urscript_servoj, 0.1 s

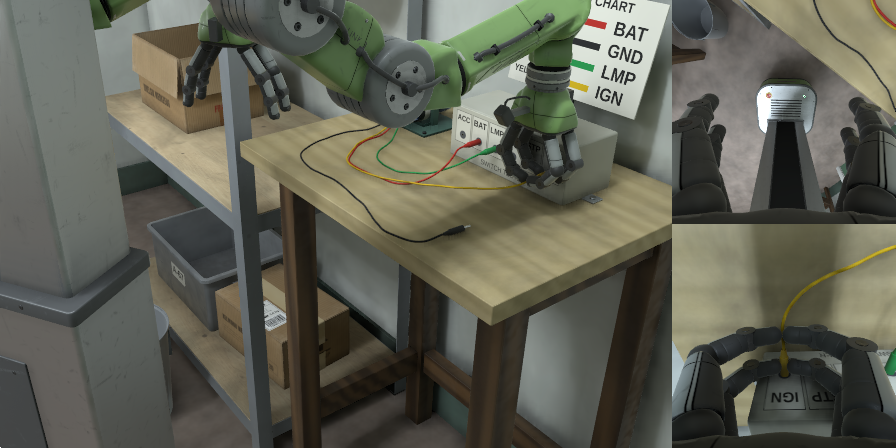R joints 30 6 32 64 134 128 47, 478 -424 888, 0 0 -100, 54 84 0, 0, tips 18 -9 129, 18 7 129, -18 10 130, -18 -11 129. L joints -29 -37 87 59 126 141 -115, 388 24 987, 0 0 -100, 0 -100 0, 126, tips 18 74 147, 18 -74 147, -18 -74 147, -18 74 147. Torso joints 802. Base. Camera -565 -554 1376, 80 35 -48, 39 -92 -1
servoj([0.5153, 0.1035, 0.5661, 1.1126, 2.3446, 2.2268, 0.8282]) # right
rq_move(255) # right
set_thumb([0.018, -0.009, 0.129]) # right
set_index([0.018, 0.007, 0.129]) # right
set_middle([-0.018, 0.010, 0.130]) # right
set_ring([-0.018, -0.011, 0.129]) # right
servoj([-0.5138, -0.6393, 1.5124, 1.0329, 2.1925, 2.4531, -2.0059]) # left
rq_move(0) # left
set_thumb([0.018, 0.074, 0.147]) # left
set_index([0.018, -0.074, 0.147]) # left
set_middle([-0.018, -0.074, 0.147]) # left
set_ring([-0.018, 0.074, 0.147]) # left
set_torso([0.802])
set_base([0.000, 0.000, 0.0000])

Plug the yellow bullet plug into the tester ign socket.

servoj([0.5136, 0.1021, 0.5647, 1.1141, 2.3459, 2.2250, 0.8315]) # right
rq_move(218) # right
set_thumb([0.018, -0.017, 0.131]) # right
set_index([0.018, 0.018, 0.131]) # right
set_middle([-0.018, 0.017, 0.131]) # right
set_ring([-0.018, -0.018, 0.130]) # right
servoj([-0.5135, -0.6378, 1.5117, 1.0318, 2.1928, 2.4529, -2.0060]) # left
